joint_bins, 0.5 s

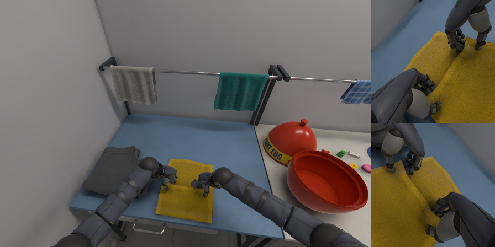R joints 28 27 -59 89 29 -60 38, 476 -82 811, -25 6 -97, 93 28 -23, 21, tips 15 29 124, 21 65 125, 4 65 125, -13 65 122, -28 67 109. L joints 22 13 -35 78 31 -66 -2, 505 77 811, -26 2 -97, -81 54 23, 22, tips 14 -29 124, 21 -65 125, 4 -65 125, -12 -65 122, -28 -67 110. Torso joints 834. Base. Head 0 42. Camera 134 0 1552, 74 0 -67, 0 -100 0

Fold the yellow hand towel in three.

100 129 131 144 31 157 176 90 128 124 128 128 131 128 128 132 128 128 131 128 128 132 128 96 133 135 151 92 196 137 90 128 131 128 128 125 128 128 125 128 128 125 128 128 125 128 129 128 128 128 128 128
